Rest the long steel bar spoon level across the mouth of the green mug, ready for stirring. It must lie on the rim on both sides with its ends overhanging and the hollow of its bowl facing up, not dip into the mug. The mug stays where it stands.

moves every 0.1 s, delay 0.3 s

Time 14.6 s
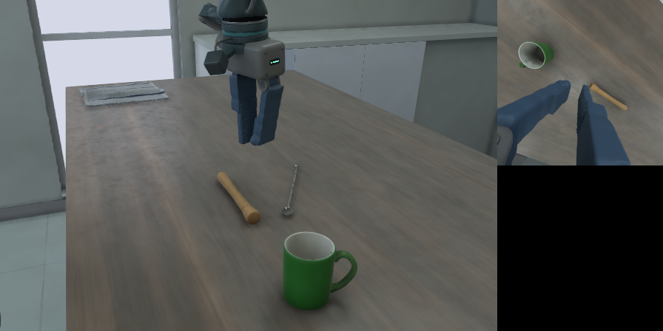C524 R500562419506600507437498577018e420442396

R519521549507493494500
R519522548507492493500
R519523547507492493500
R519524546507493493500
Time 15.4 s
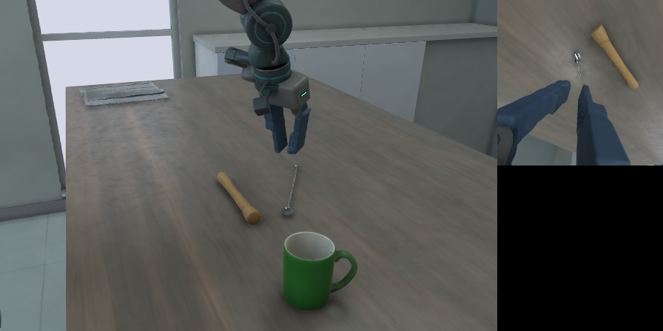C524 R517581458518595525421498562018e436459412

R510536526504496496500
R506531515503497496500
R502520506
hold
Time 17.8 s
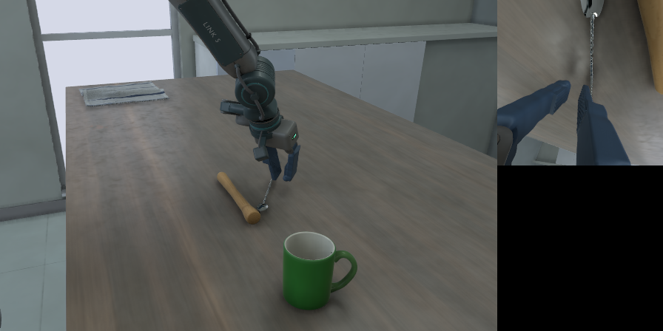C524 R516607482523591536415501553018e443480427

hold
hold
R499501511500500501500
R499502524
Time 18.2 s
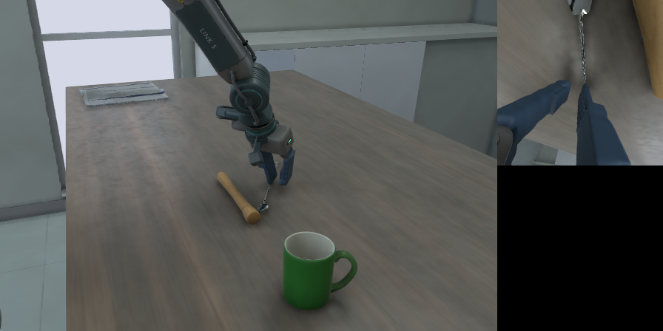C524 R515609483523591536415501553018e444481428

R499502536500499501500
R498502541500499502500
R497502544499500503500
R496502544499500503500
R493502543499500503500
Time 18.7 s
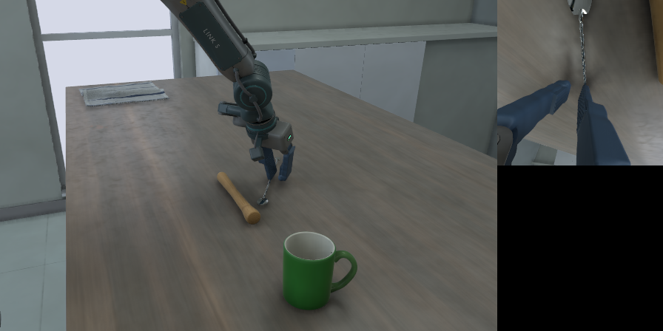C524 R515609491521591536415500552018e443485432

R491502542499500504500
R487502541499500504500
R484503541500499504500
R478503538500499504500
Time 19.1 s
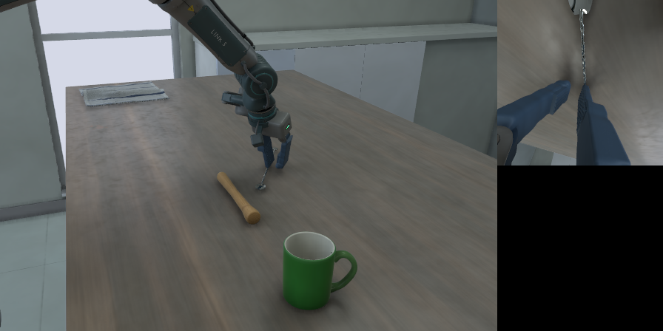C524 R514610508517592534415497552018e441494441

R473503534499500504500
R467503529499500503500
R463503524499500503500
R459503517499500503500
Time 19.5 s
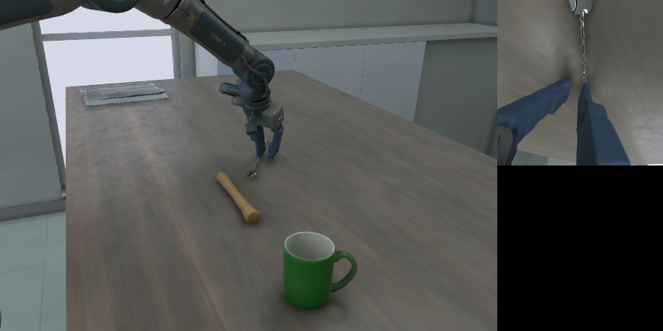C524 R509610525511594533415492552018e438504449

R456503512499500503500
R455502508
R455502505
R455502502500499501500
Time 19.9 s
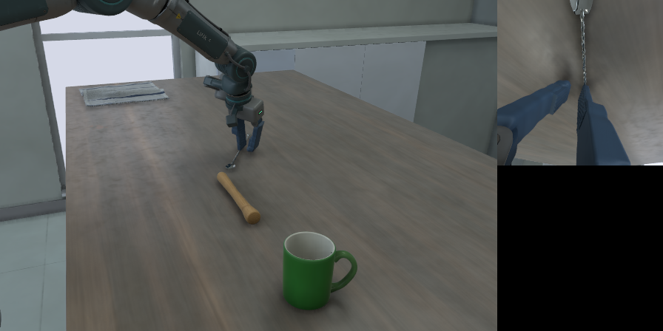C524 R495610536507595531415489552018e432504455

R455502500
R455502498
R455502498
R455502497
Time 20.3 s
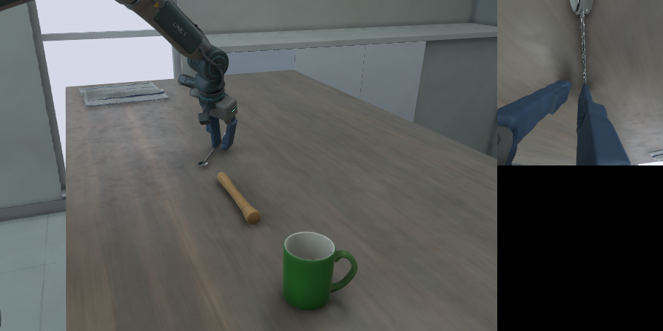C524 R478610539506595531415488552018e425494458

R455502497
R455502496
R455502496
R457502496
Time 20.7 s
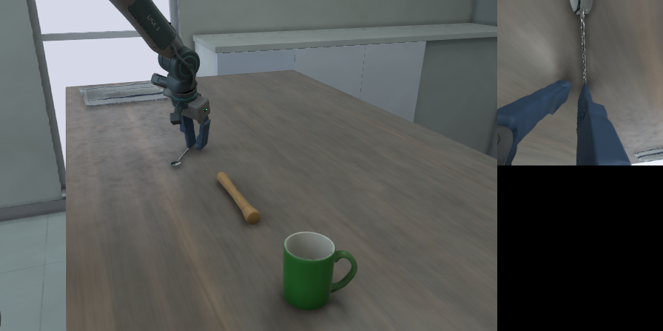C524 R460610539505595531415488551018e417486461

R460502497
R468501498
R476501498
R483501498
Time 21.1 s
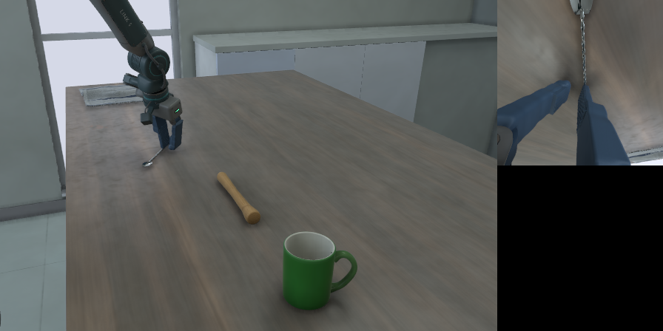C524 R443610539506595531415488551018e408479462

R488501498
R493497500500501500500
R499492503500501499500
R505489516501504496500
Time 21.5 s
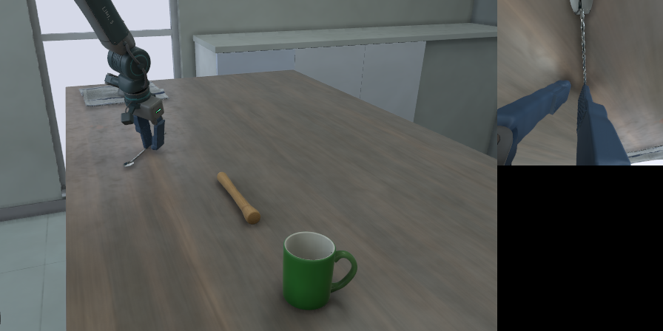C524 R433610539505595531415488551018e402477464

R509489528502507494500
R510492537503509491500
R511492540503510490500
R511493536502509491500
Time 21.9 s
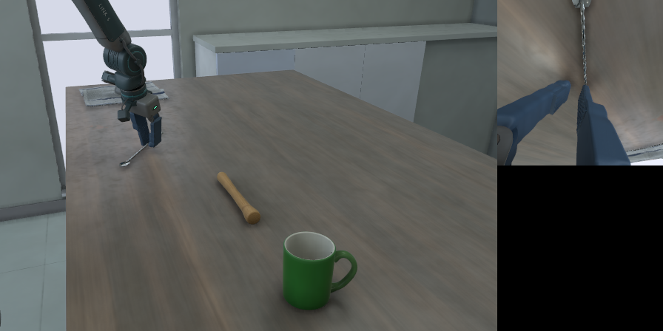C524 R432608542508595531416489554018e400476464

R510494530502507493500
R506496517502504496500
R502497506
hold
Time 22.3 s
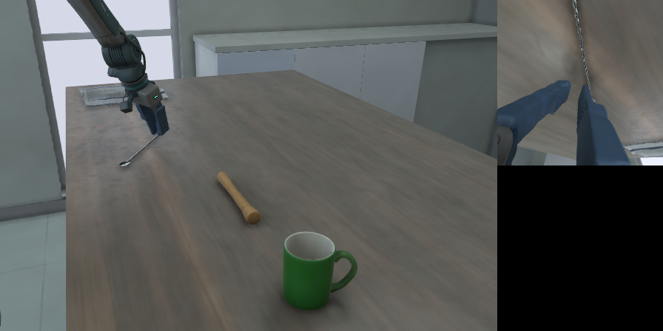C524 R437606557523592531423498564018e396483470

hold
hold
hold
R500499498
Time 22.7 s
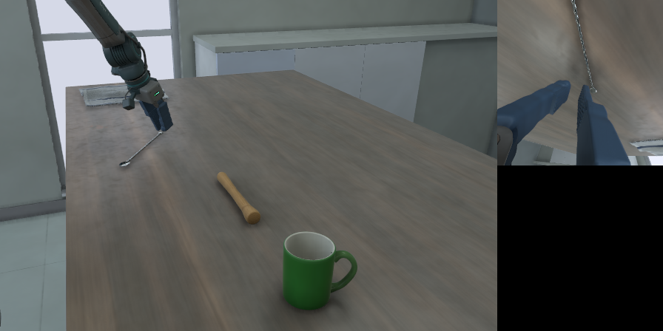C524 R439605562528591532425500566018e395487472

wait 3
R501506498
R503514499500501499500
R503515499
R501509499
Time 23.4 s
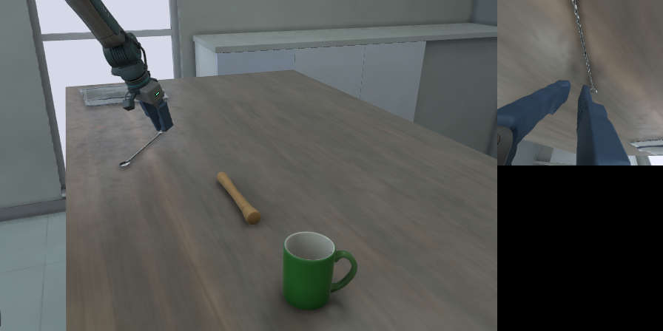C524 R439605562528591532425500566018e395487472

R499503498
hold
hold
R491499500500501500500
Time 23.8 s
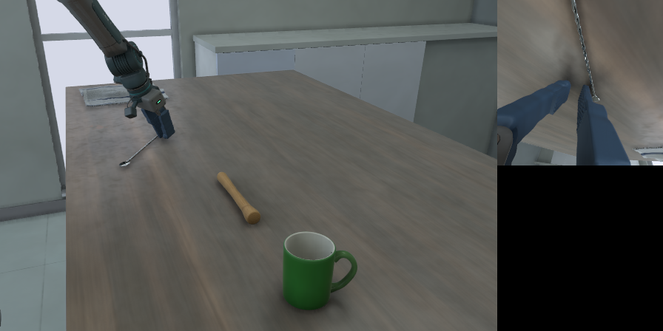C524 R440610562529590531426500567018e396491473

R483498501500503501500
R471498503500506501500
R466498503499508501500
R464498501499510500500
R465498498499511500500
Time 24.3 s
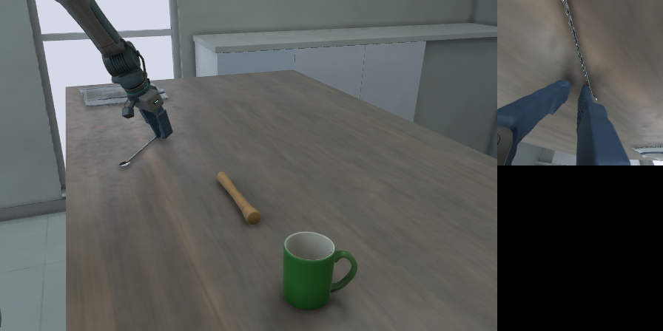C524 R437610563529591531427500568018e394491474

R465498495500512501500
R465498493500513501500
R465498490499513501500
R465499488499513501500
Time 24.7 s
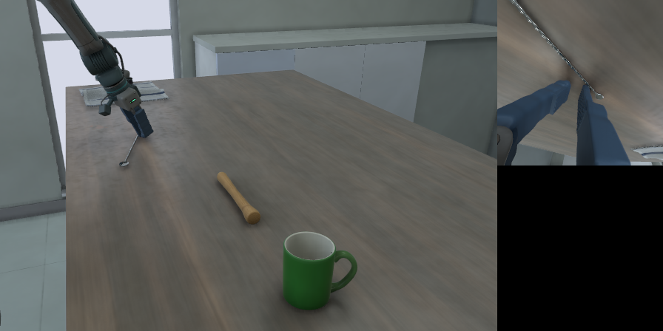C524 R423610564532591526437500578018e385490476

R466499486499514501500
R467499483499515501500
R469498481499515501500
R470498479500515502500
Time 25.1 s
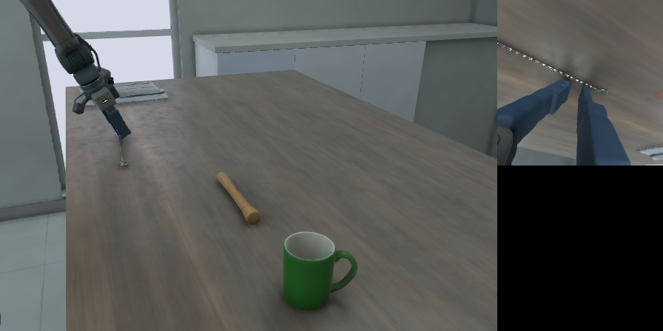C524 R409610561535592519452500588018e376489477

R471498477500514502500
R473499475499514501500
R475499473499514501500
R476499472500514502500
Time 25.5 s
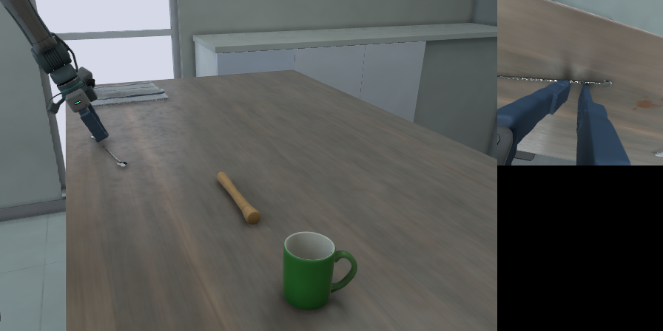C524 R396610554537592511472500596018e368487477

R478498469501513502500
R479499468503513501500
R481498468507512501500
R484499468510511501500
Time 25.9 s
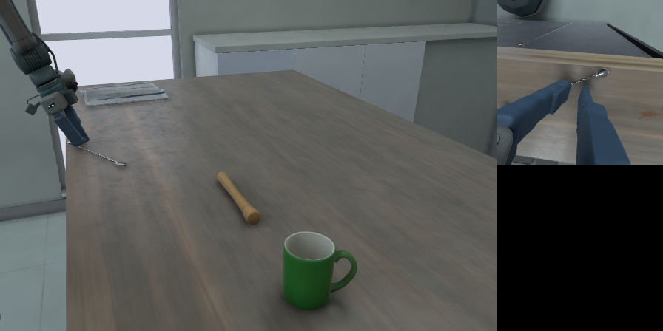C524 R385610545537593504491499600018e362483476

R487498469509509501500
R489499470507508500500
R492499475504506500500
R495499480502505500500
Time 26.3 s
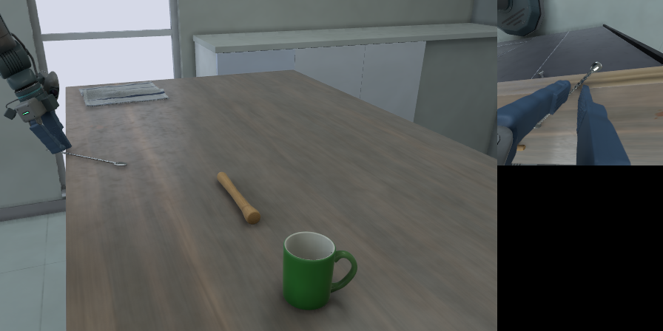C524 R377610532536593506508490599018e357475471

R498498486
R498499489500503500500
R499499492
hold
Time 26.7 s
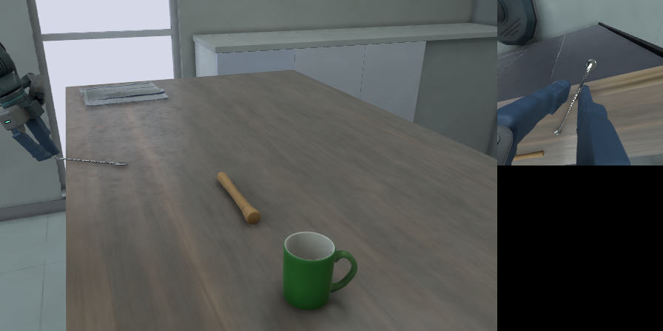C524 R374611522537592510517483597018e354470468

hold
hold
R494504503500498501500
R489509506500496501500
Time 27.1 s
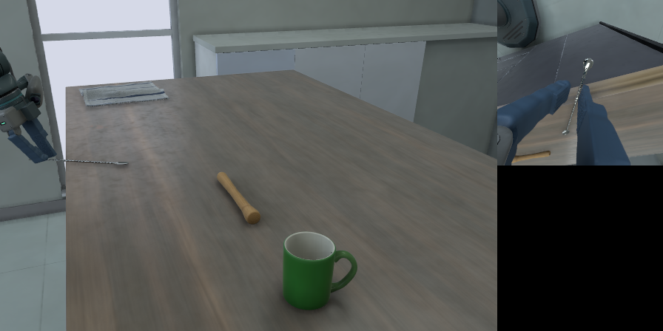C524 R373611520537592509519483597018e354469467

R490514506
R496514503501498500500
R500509500
hold
hold
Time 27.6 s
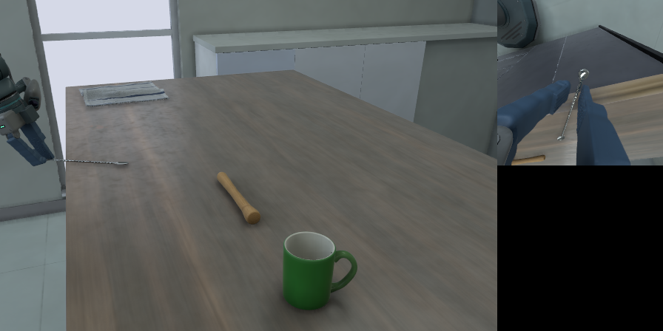C524 R370614522536593510516483597018e352472469

R500498499
hold
hold
hold
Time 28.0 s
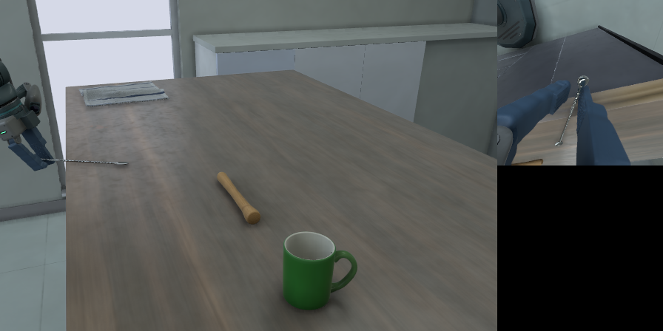C524 R370617522536593511515483597018e352474470

R500498499
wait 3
R500499499500500500482
hold
hold
R500498498
hold
hold
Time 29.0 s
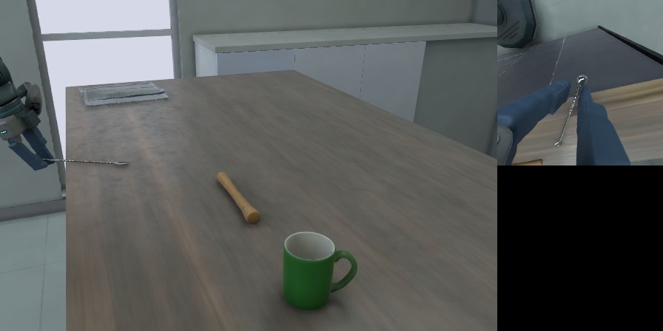C524 R370617523536593511515483597014e352474470

hold
hold
R500483499
R501467498
R508453493500502500500
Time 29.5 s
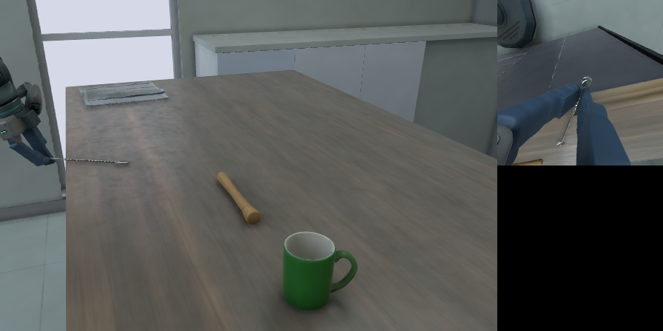C524 R370617522536593511515483597003e352474470

R516451485500505499500
R527455479500506499500
R535464472500507499500
R541474468500507500500
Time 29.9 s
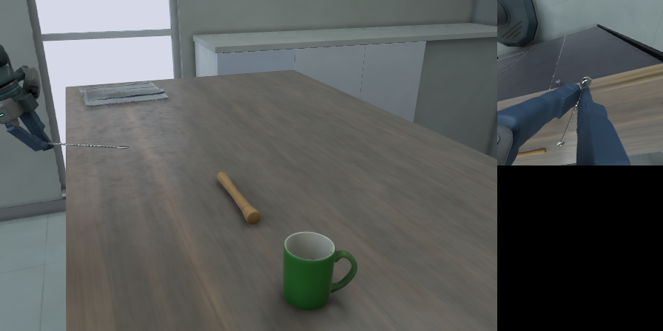C524 R372603521536593511517482597003e354465465

R543480465500508500500
R545485464500508499500
R545489463500509499500
R546493463500509499500
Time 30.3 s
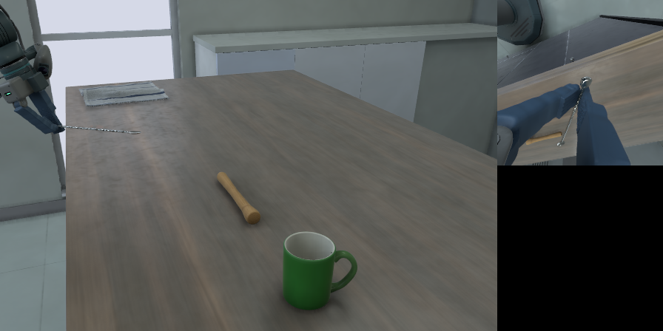C524 R387590510537593508526482595003e362452454

R546495463500510499500
R546496463501510499500
R546496463501510499500
R546497463500510499500
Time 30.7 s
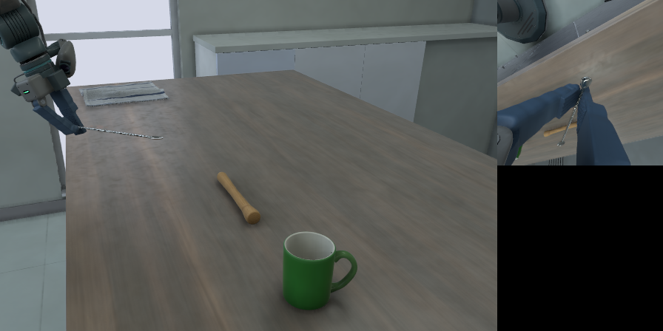C524 R405587495538593504537481591003e372446446

R546497463500510499500
R546497463500510498500
R546497463501510498500
R546498463501511499500
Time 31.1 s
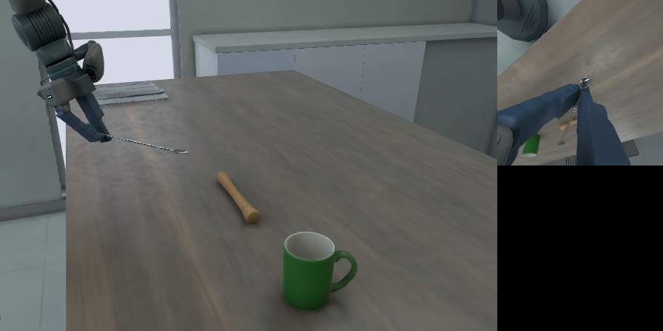C524 R424586480538593499550480584003e383443440

R546498463500511499500
R546497463500510499500
R546497463500510499500
R546497463501510499500
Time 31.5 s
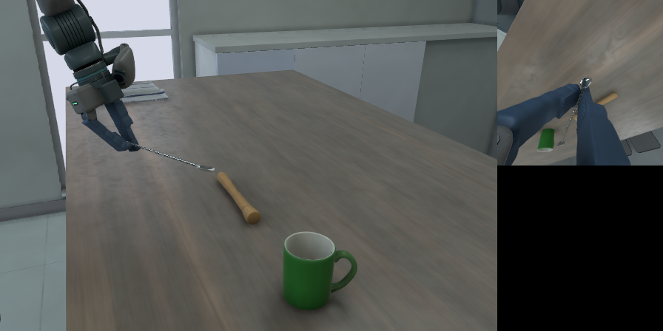C524 R442586464538592495562479576003e393441433

R546498463500509499500
R546497464500509498500
R546497464500509498500
R546497464500509499500
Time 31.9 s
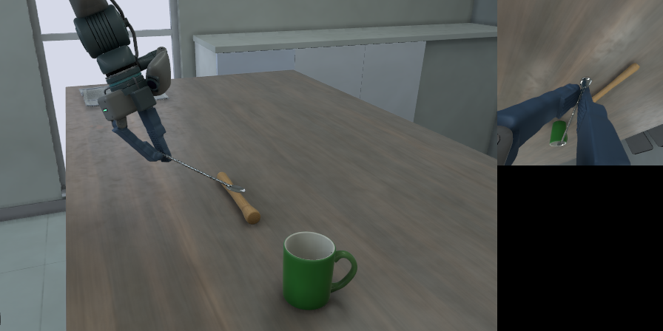C524 R461585449537592491572478566003e404442425

R547497464500508499500
R547497464500508499500
R546498464500507499500
R546499465500507499500
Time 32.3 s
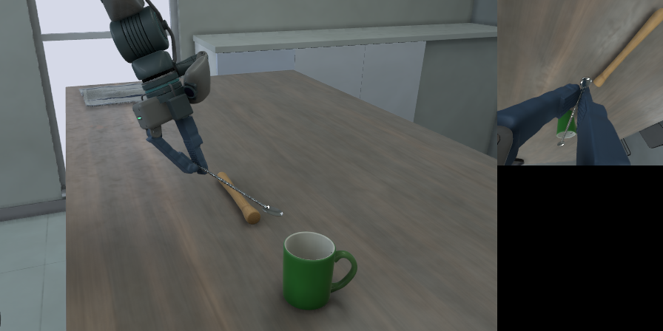C524 R480584434536592486579477557003e414444418

R544501466500506498500
R536503472
R526506480500501499500
R513504490
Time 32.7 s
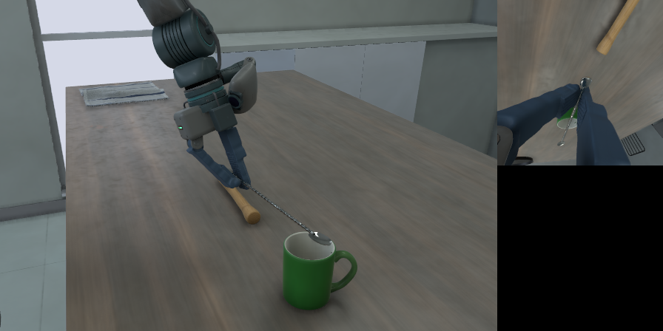C524 R498584419535592483584477548003e424447410

hold
R499498501
hold
hold
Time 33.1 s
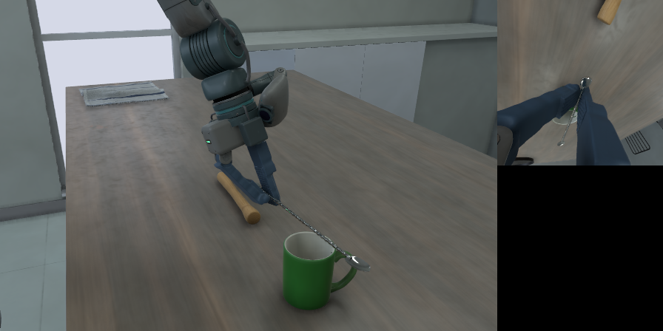C524 R508587411535592483585476547003e430452405

hold
R498499501
R497499502
hold
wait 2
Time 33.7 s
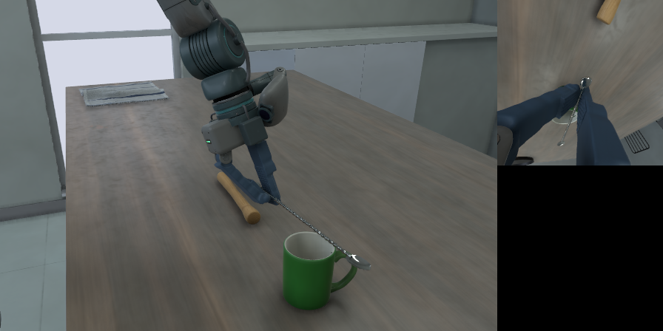C524 R508587412535592483585476547003e431452405

R500509499500501500500
R500518498
R500519499
R499512500500500499500
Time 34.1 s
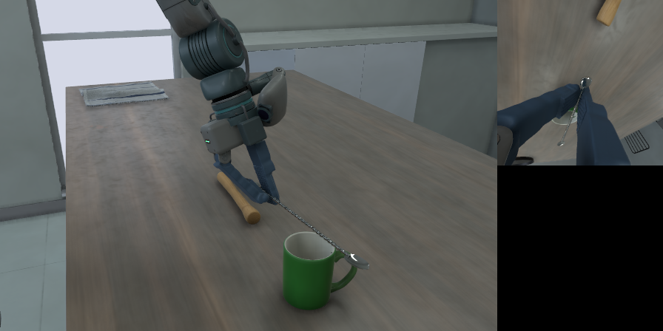C524 R507587412535592483585476547003e430452406

hold
hold
hold
R499499500
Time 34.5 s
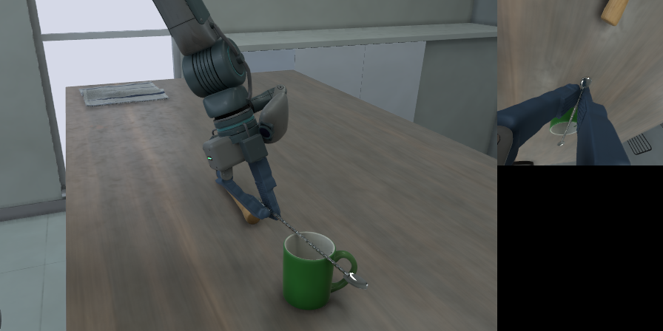C524 R508594412535592482585476546003e434456407

R499499500500500500524
hold
hold
hold
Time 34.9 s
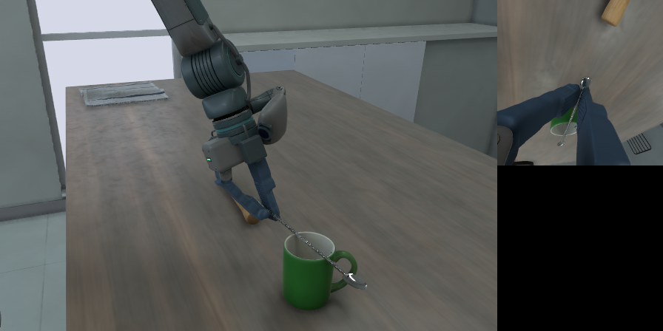C524 R508594412535592483585476546003e435456407

hold
hold
hold
hold
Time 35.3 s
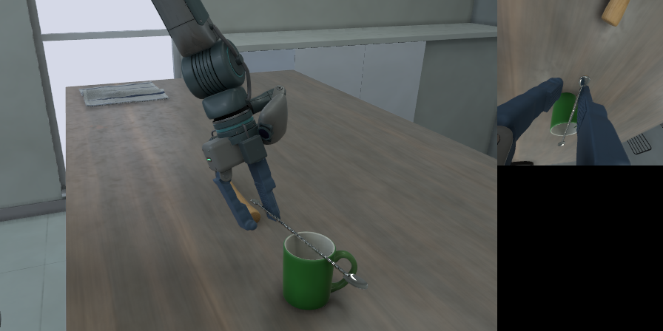C524 R508594412535592483585476546030e435456407

R499498500
R501495501
R502490502
R497478499
